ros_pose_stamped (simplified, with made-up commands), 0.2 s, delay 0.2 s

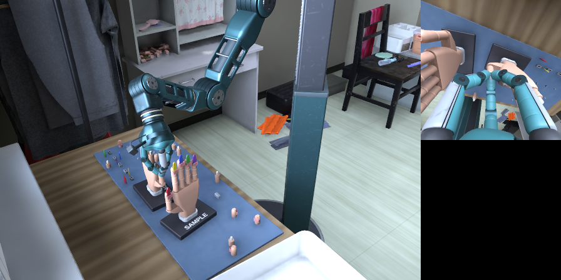R 299 453 140, 1 1 -100, 59 -81 0, 2, tips 0 -10 153, 8 5 152, -8 5 153. Base. Camera -42 1267 783, 19 -82 -53, -98 -20 -4
pose: {position: {x: 0.2991, y: 0.4527, z: 0.1400}, orientation: {x: -0.950, y: -0.311, z: -0.005, w: 0.001}}
gripper: {position: 0.0023}
thumb: {thumb_x: 0.0000, thumb_y: -0.0098, thumb_z: 0.1526}
index: {index_x: 0.0079, index_y: 0.0046, index_z: 0.1523}
middle: {middle_x: -0.0082, middle_y: 0.0047, middle_z: 0.1525}
base: {forward: 0.0000, left: 0.0000, turn_left: 0.000}

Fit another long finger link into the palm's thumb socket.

pose: {position: {x: 0.2981, y: 0.4535, z: 0.1166}, orientation: {x: -0.950, y: -0.312, z: 0.000, w: -0.003}}
gripper: {position: 0.0000}
thumb: {thumb_x: 0.0000, thumb_y: -0.0004, thumb_z: 0.1479}
index: {index_x: -0.0026, index_y: -0.0019, index_z: 0.1464}
middle: {middle_x: 0.0022, middle_y: -0.0042, middle_z: 0.1460}
base: {forward: -0.0001, left: 0.0000, turn_left: 0.000}
